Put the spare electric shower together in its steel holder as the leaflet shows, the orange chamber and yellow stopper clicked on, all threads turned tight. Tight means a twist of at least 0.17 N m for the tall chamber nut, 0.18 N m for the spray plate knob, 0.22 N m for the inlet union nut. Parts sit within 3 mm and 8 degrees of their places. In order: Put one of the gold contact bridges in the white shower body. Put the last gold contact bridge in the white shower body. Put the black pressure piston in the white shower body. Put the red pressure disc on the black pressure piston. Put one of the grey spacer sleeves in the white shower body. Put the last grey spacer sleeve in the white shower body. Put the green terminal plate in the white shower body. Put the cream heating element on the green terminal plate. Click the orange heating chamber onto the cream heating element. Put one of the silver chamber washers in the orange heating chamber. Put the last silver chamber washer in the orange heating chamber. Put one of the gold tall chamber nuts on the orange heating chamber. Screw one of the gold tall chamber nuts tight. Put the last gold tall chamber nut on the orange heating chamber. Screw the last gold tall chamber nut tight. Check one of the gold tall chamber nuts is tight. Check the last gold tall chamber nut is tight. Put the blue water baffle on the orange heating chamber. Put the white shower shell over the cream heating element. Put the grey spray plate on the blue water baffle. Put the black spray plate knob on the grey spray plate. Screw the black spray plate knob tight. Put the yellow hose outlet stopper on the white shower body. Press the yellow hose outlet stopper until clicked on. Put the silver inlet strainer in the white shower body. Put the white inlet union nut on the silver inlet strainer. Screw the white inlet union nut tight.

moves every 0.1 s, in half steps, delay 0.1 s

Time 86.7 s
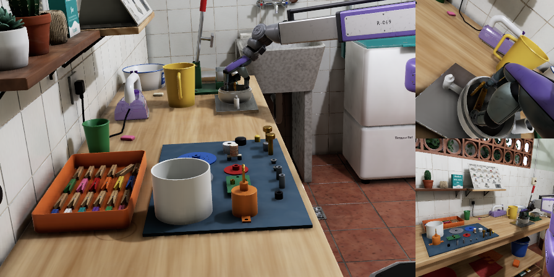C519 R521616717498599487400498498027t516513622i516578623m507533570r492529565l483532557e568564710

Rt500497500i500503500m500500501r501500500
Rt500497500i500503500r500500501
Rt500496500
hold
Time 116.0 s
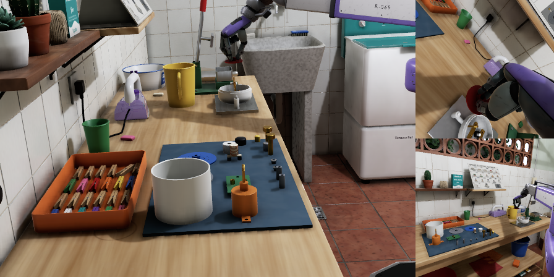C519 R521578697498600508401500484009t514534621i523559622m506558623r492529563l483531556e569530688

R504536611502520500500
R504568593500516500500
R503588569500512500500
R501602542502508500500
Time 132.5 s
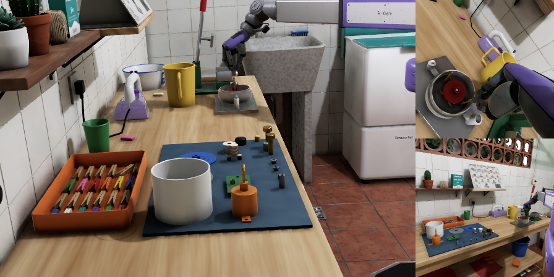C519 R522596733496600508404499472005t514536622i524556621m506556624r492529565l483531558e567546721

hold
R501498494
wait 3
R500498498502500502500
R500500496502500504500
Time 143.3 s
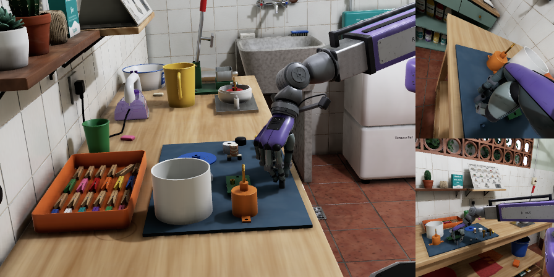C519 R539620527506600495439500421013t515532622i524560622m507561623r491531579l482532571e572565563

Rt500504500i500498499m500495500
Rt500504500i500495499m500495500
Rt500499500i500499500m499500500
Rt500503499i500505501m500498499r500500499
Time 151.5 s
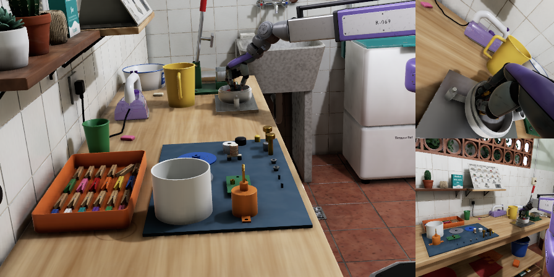C519 R523611712493600497403494523008t514536622i523560622m506557623r492528565l483531557e573560694

Rt500499499m500501499r501500500l501500500
Rt500495500i500505501m500505500l501500501
Rt500494500m500509500r499501505l500500506
Rt501497500m500507500r499501506l500499507
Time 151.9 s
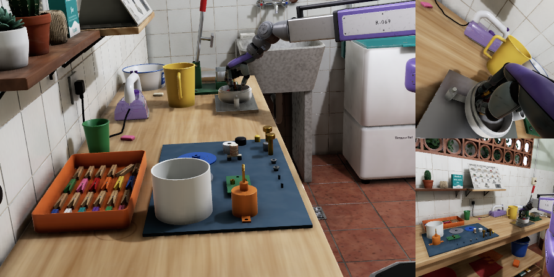C519 R523611712493600497403494523016t514532622i523564623m506562623r493529566l483531558e573560694

Rt501499500i501500500m501503500l499500508
Rr500501503l500500503
Ri500499500r500501503l500501502
Rr500501503l500501502
Rt500500501r499501503
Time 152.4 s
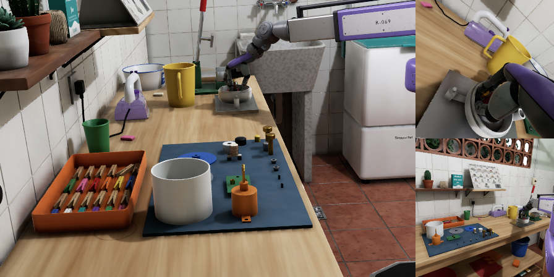C519 R523611712493600497403494523019t515531622i524564623m507565623r492531575l482531566e573560694

Rr499501504l500501505
R500496498t501498501i500502500m500501500l500501505
R498480500t501493500i500505500m500505500l500501502
R497462494t501488500i500509500m500508500l500501502
R496450467t500487500i500510500m500510500
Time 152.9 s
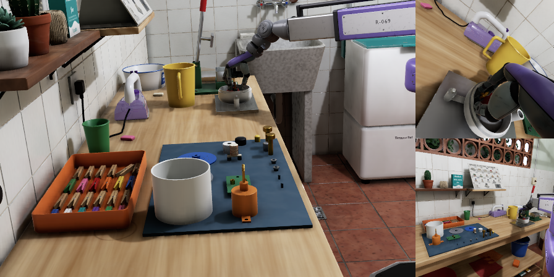C519 R522608712493600497403494523029t515525622i523569624m507570623r491531578l482532569e572557694

R493448435t500489500i500511500m500511500
R490462404502496500500t500491500i500511500m500511500
R490478388t500491500i500511500m500511500
R489496382500494498500t500492500i500509500m500509500
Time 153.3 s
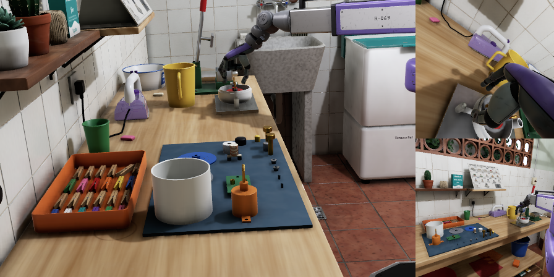C519 R520601696493600498403494521056t515512622i524583624m507583623r491532578l482533570e572551680

R489502380
R489506380500494498500
R491506380
R489508382500496498500
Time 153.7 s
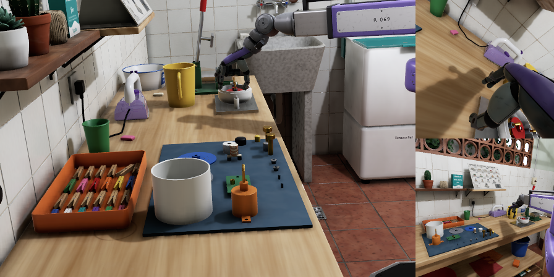C519 R518601672495600499402495519066t515507622i524588623m507589623r491532578l482533570e571551660

R489508382500496498500
R489508380498494500500
R493508383498494500500
R492508385500494500500
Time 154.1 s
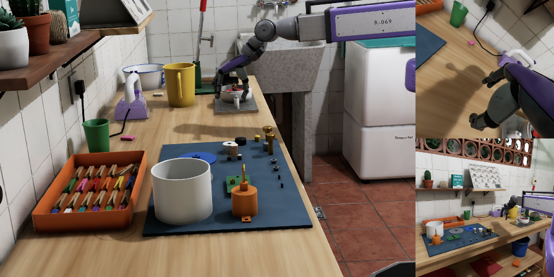C519 R515603649495600498401496516067t515507622i524588623m507589623r491532578l482533570e569553642

R493508383
R495508381500496498500
R497508381498496498500
R497508381498494498500
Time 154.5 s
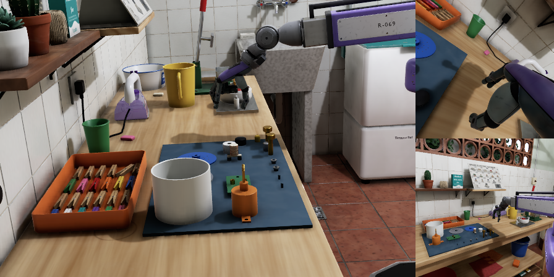C519 R514605626497600499401497513067t515507622i524588623m507589623r491532578l482533570e568554623

R497508383500494500500
R499508383500494500500
R501508381
R501508381498496498500
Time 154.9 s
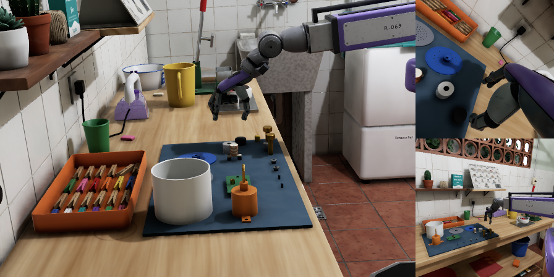C519 R513607603497600500401497510067t515507622i524588623m507589623r491532578l482533570e567555605

R501508383498496498500
R503508384500494498500
R505508384500494500500
R505508382500494500500
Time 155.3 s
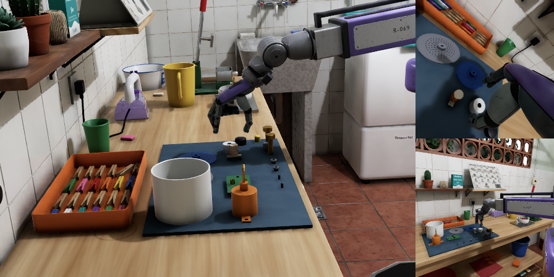C519 R513609579498600500400498506067t515507622i524588623m507589623r491532578l482533570e566556586

R505508384
R505508384498496498500
R505510384498494498500
R505510384
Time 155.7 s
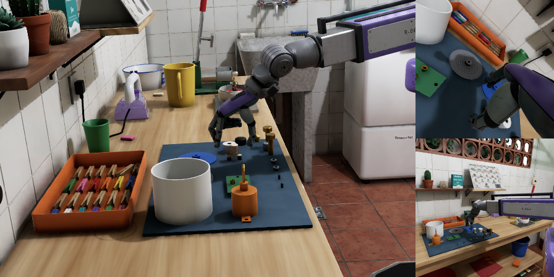C519 R513611556499600500400499503067t515507622i524588623m507589623r491532578l482533570e565558567

R507512384500496500500
R506514392500496500500
R504518404500496498500
R502520430498496498500
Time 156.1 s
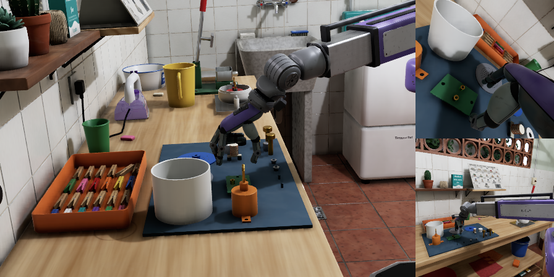C519 R514614534499600501400499501067t515507622i524588623m507589623r491532578l482533570e564561549

R503518456
R502510480
hold
hold
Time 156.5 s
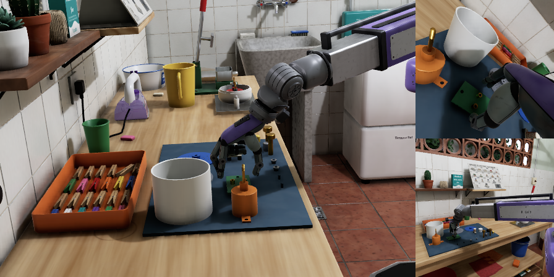C519 R514617528500600500400500500067t515507622i524588623m507589623r491532578l482533570e563563544

hold
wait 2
R501498506
hold
hold
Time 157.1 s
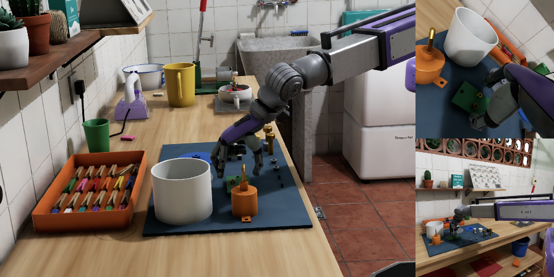C519 R514617529500600500400500500067t515507622i524588623m507589623r491532578l482533570e563563545

R502498502
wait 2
R500506502
R500512502
R500518502
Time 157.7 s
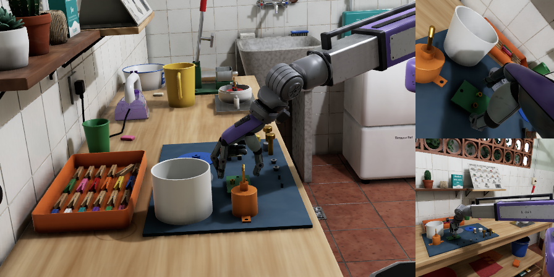C519 R514618529500600500400500500067t515507622i524588623m507589623r491532578l482533570e563564545

R502518502
R502518502
R500516502
R500516502
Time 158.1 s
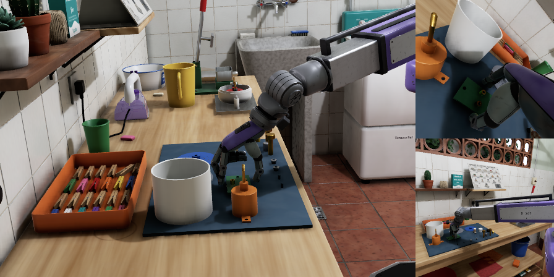C519 R514622529500600500400500500067t515507622i524588623m507589623r491532578l482533570e563567545

R500514502
R502508502
hold
hold
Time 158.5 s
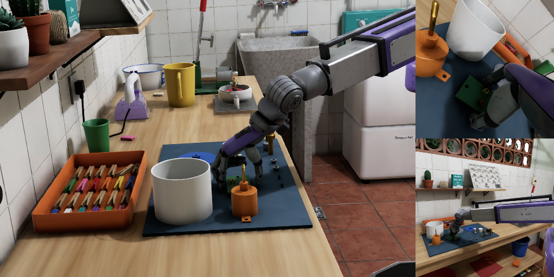C519 R514624529500600500400500500067t515507622i524588623m507589623r491532578l482533570e563569545

Rt500505500i500499500m500497500
Rt500507500i500498500m500495500
Rt500505500i500496500
Ri500496500m500495500
Ri500496500m500495500
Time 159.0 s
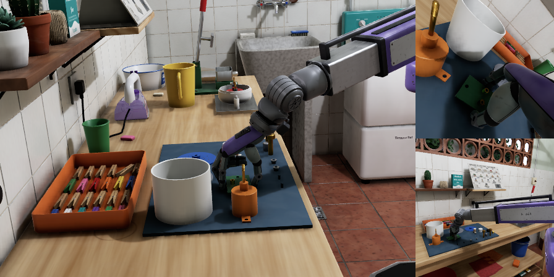C519 R514624529500600500400500500057t515512622i523585623m507584623r491532578l482533570e563569545

Ri500496500m500495500
Ri500496500m500499500
Rt500498500i500496500m500501500
Ri500496500
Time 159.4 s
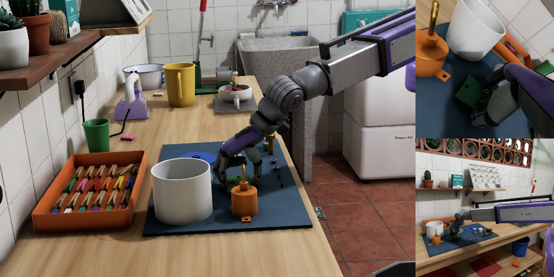C519 R514624529500600500400500500054t515511622i523581623m507581623r491532578l482533570e563569545

Rt500506499i500499500m500496499l501500500
Rt501516498i500497500m499492499r500499496l501499497
Rt501522496i499493500m499489498l501499496
Ri499490499r500499496l502499496
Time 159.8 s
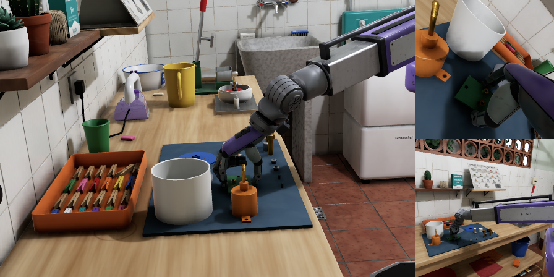C519 R514624529500600500400500500052t515513622i524580623m506580623r491531578l482532569e563569545

Rt501520496i499489499m500488497r500499496l502500496
Rt501519496r500499496l502500496
Rr500499496l501499496
Rt501520496m500489498r500499496l500499496
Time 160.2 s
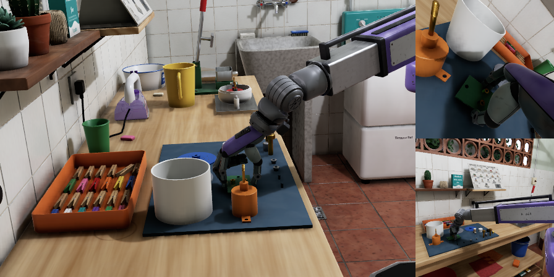C519 R514624529500600500400500500051t515514622i523580623m506580623r491530572l484531562e563569545

R500496502r500499496l500499496
R502478504r500499496
R501460512r500499496l500501498
R501446542r500500496
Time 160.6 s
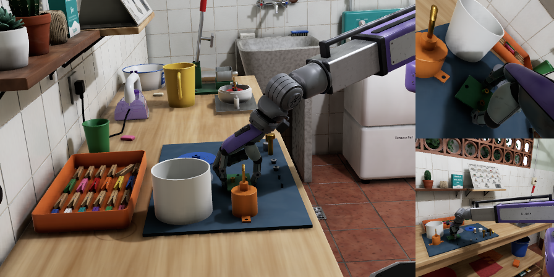C519 R514622529500600500400500500051t515514622i523580623m506580623r491528568l483530558e563568545

R502446577
R504454607r500500497
R505466619
R505476623
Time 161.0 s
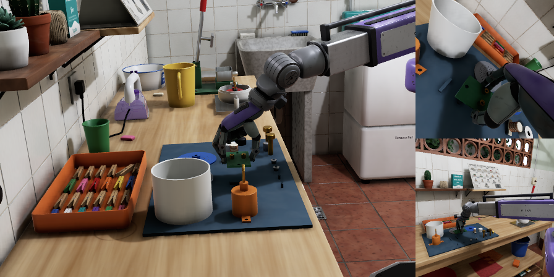C519 R515612544500600500400500500051t515514622i523580623m506580623r492528566l483531557e565560556

R503482623
R503486623
R503488623
R504488625
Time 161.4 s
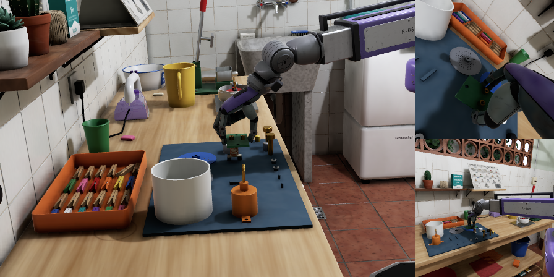C519 R516609571500600500400500499051t515514622i523580623m506580623r492528565l483531557e568556582

R504486625
R504486625
R503488623
R503488623
